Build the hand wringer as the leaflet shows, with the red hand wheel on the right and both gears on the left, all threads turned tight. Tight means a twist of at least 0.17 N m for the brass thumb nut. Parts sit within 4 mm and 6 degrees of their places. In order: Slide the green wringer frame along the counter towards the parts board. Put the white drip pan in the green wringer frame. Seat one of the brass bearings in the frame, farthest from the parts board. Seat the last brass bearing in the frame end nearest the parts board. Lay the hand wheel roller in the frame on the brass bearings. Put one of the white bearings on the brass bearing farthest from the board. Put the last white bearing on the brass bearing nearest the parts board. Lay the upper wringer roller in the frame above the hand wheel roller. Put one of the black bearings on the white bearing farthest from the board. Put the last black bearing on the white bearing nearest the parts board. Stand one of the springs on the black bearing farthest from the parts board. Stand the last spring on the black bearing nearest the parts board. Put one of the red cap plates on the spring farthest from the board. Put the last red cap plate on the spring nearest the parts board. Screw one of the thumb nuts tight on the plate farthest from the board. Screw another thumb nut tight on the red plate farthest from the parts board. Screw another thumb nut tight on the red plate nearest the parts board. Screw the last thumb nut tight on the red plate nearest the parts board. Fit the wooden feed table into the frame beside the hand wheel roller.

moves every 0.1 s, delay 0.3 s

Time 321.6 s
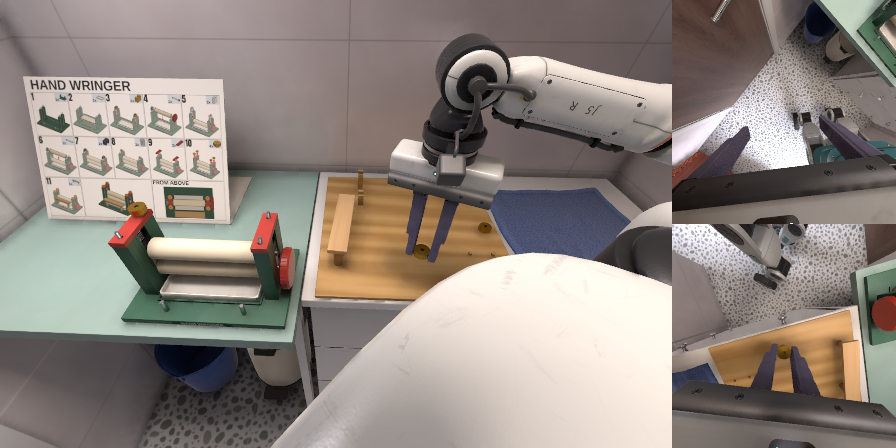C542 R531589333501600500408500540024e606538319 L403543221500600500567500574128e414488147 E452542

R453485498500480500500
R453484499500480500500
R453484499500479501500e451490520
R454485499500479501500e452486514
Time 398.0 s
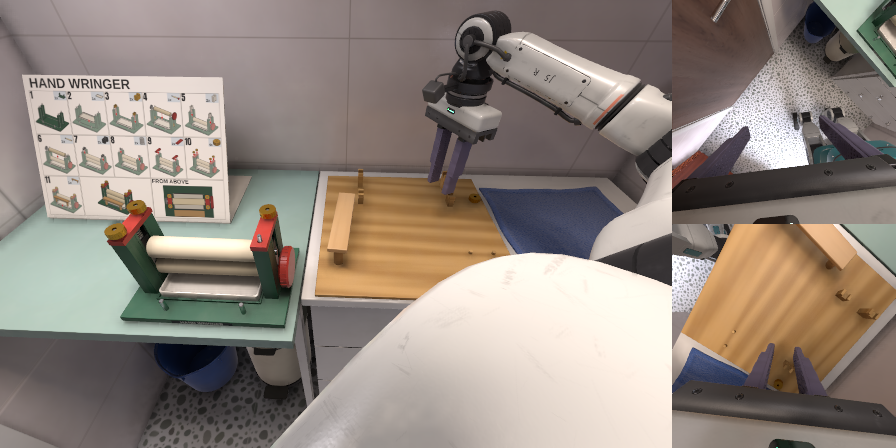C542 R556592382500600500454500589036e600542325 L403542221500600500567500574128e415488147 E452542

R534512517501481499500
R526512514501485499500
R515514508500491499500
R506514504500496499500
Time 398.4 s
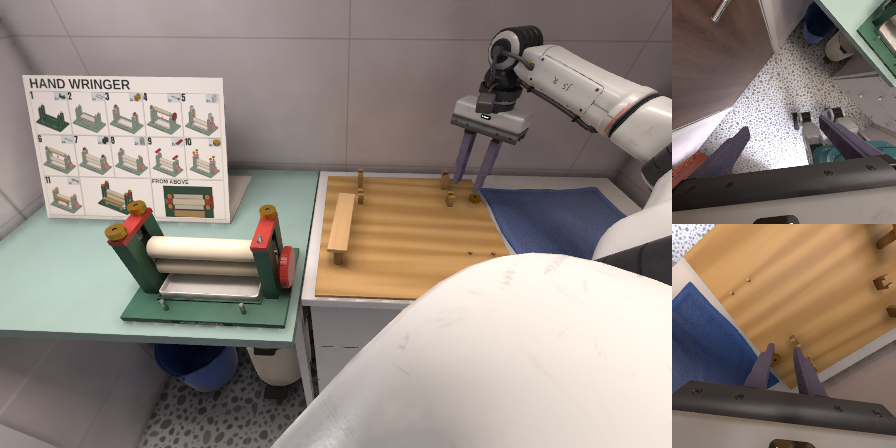C542 R574597391500600500427500568036e602543323 L403542221500600500567500574128e415488147 E452542

R501509502
R500503500501500500500
hold
R500500500
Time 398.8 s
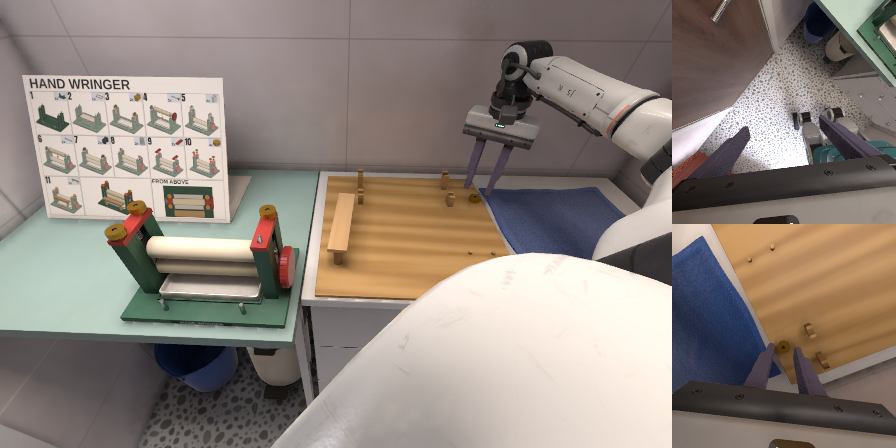C542 R581603395501600499418501557036e601543324 L403542221500600500567500574128e415488147 E452542

hold
hold
hold
R500507500
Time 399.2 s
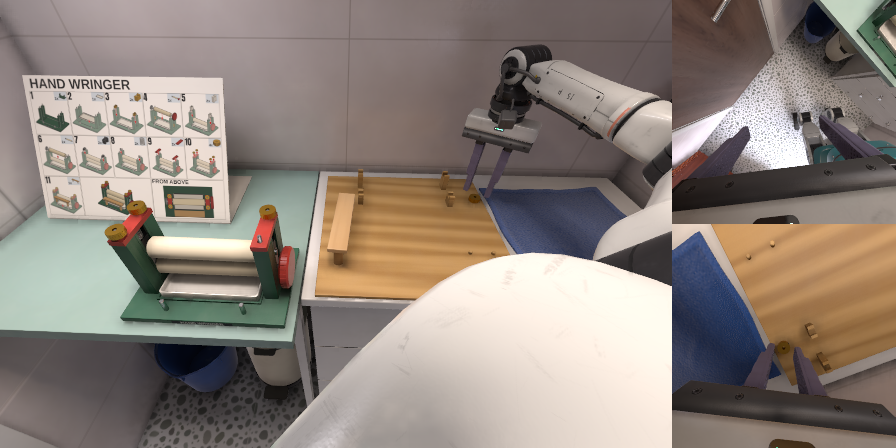C542 R582604395501600500418500557036e602543323 L403542221500600500567500574128e415488147 E452542

R501515501
R501515501
R500511500
hold
R500502500
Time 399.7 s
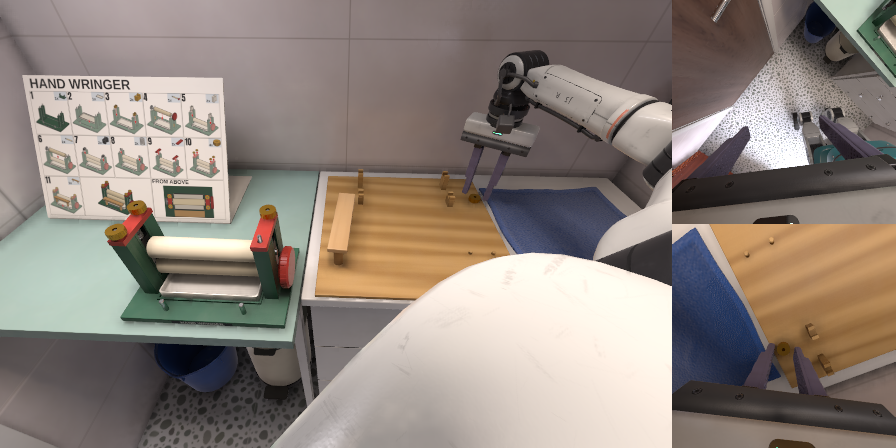C542 R582607395501600500418500557036e602543323 L403542221500600500567500574128e415488147 E452542

hold
R500500500500500500476
hold
hold
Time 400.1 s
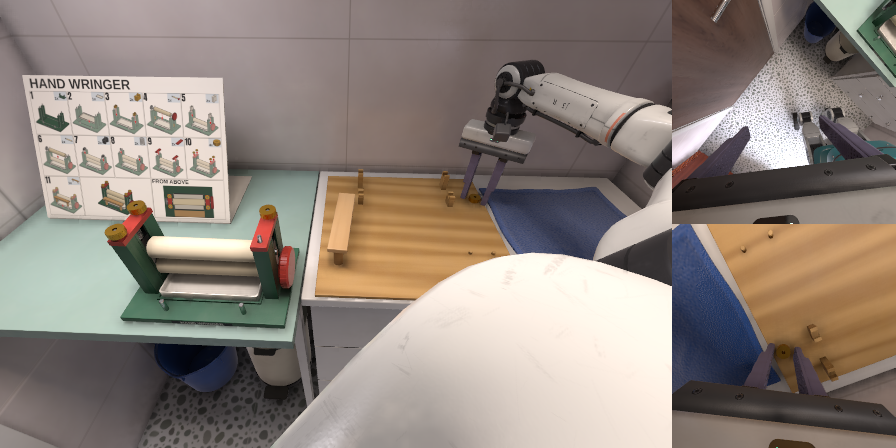C542 R582610395501600500418500557036e602543323 L403542221500600500567500574128e415488147 E452542

hold
hold
hold
hold
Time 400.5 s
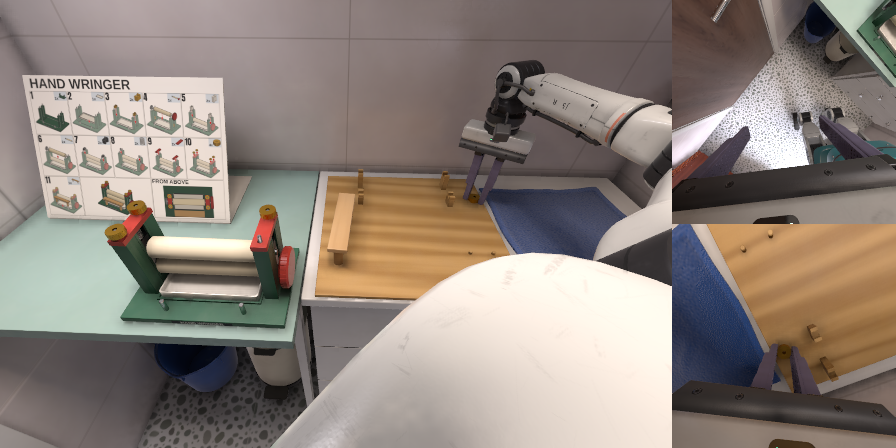C542 R582610395501600500418500557024e602543323 L403542221500600500567500574128e415488147 E452542

hold
R500491499
R499481499500499500500
R492476495500495500500
R483475490499490500500e500502499
R474480484499485500500e501504498
R466485479499481500500e501504498
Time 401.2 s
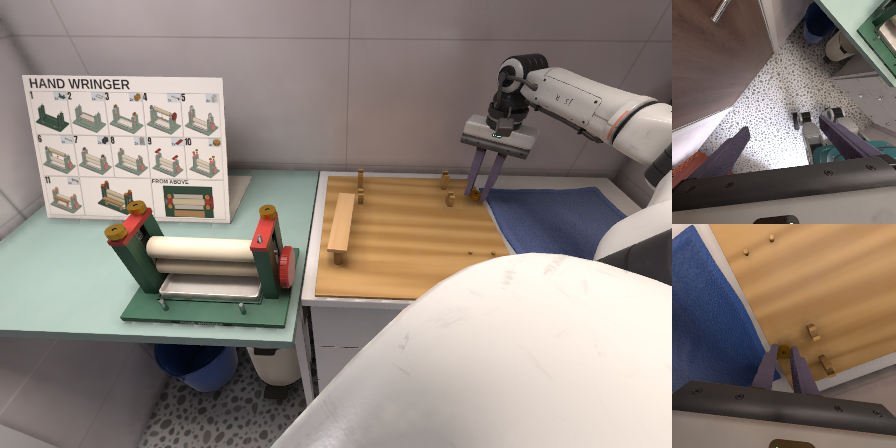C542 R581606395500600501417500556024e602543323 L403542221500600500567500574128e415488147 E452542

R462488476499479500500
R461488475499478501500
R461488475499478501500
R461488476499478500500
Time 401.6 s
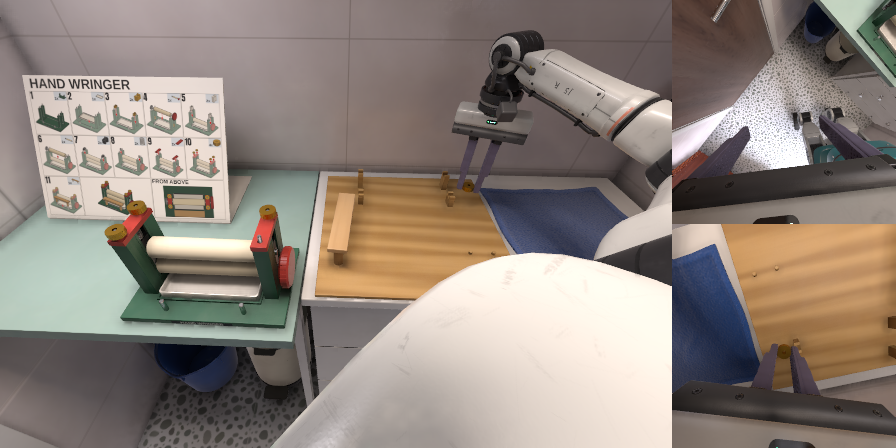C542 R571598389501600501407500537024e603544322 L403542221500600500567500574128e415488147 E452542

R460489476499478500500
R460489475499478501500
R461488476499478501500
R461487476499478501500
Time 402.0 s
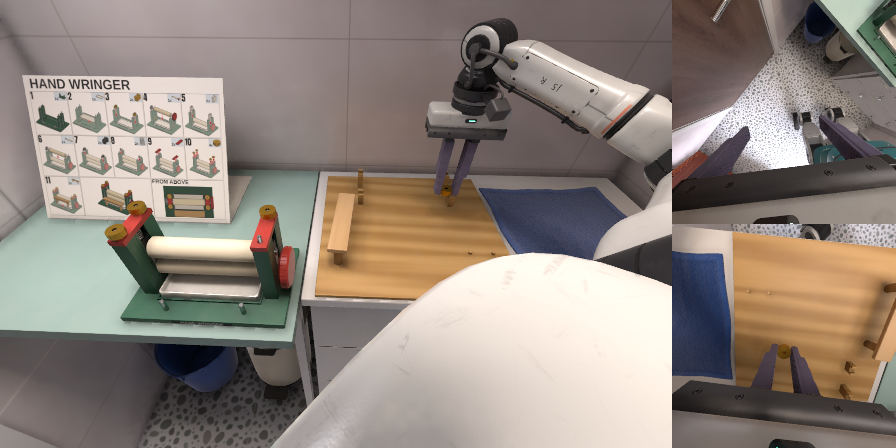C542 R554592378501600501400501505024e602543323 L403542221500600500567500574128e415488147 E452542

R461488476499478500500
R461488476500478500500
R461488476500478500500
R461488476499478501500
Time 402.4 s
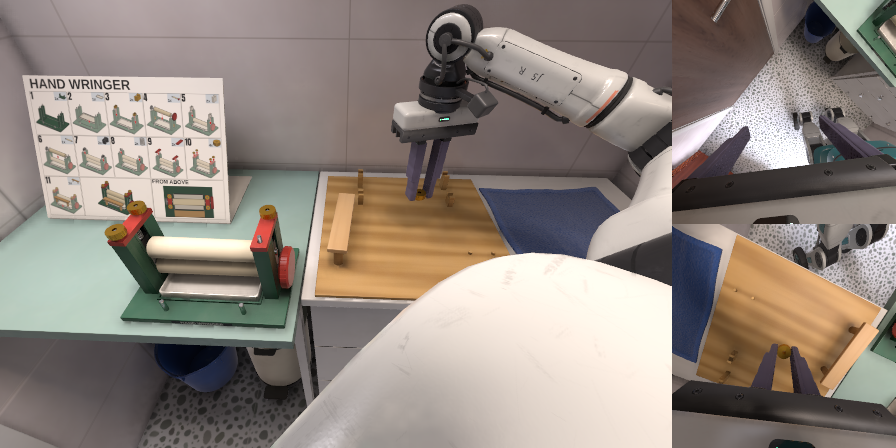C542 R537587367500600500404500472024e598540328 L403542221500600500567500574128e415488147 E452542

R461488476499478501500
R461488476500479501500e475481514
R461488476500479500500
R461487476499478500500
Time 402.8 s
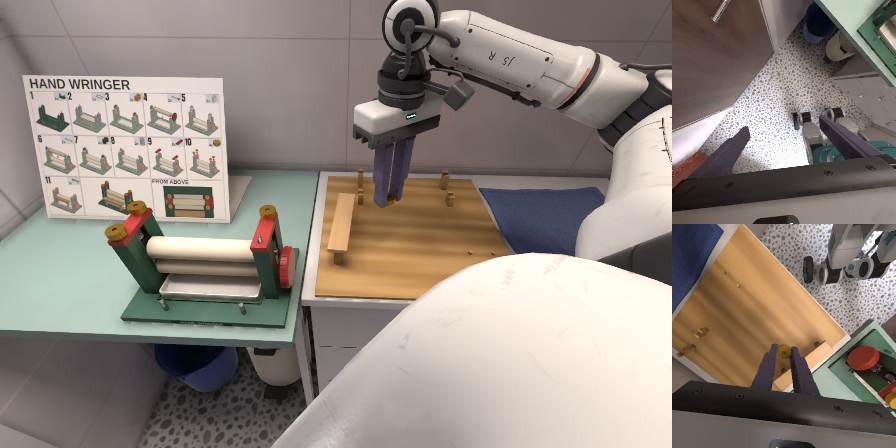C542 R520582357501600500419501442024e589534335 L403542221500600500567500574128e415488147 E452542

R461489475499478500500
R461488476500478501500
R461488476500478501500
R461488476499479501500e462481505
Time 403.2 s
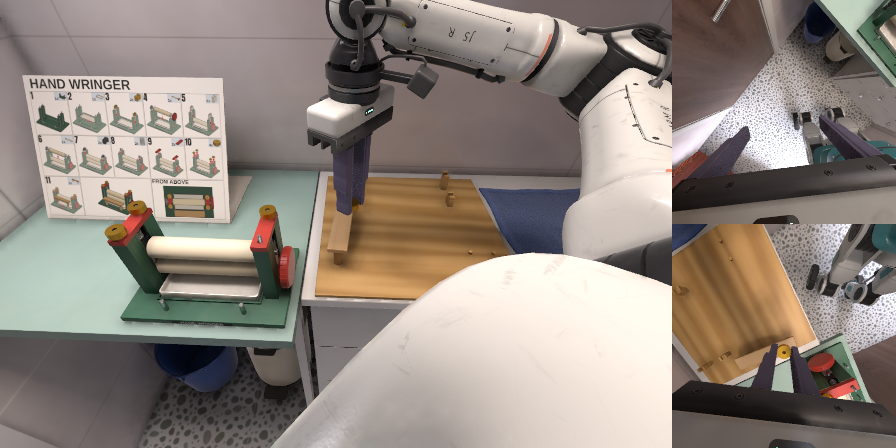C542 R503577346501600500442501419024e576526341 L403542221500600500567500574128e415488147 E452542

R462488477499482500500
R465489479500485501500
R472494482500488501500
R479499487500489501500
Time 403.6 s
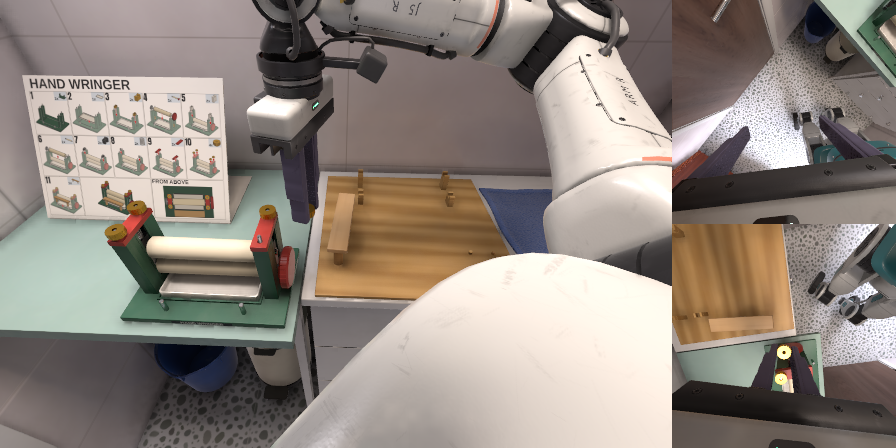C542 R486572335501600500472500404024e559518345 L403542221500600500567500574128e415488147 E452542

R488506493500490500500
R495512497500492500500
R499510500
hold
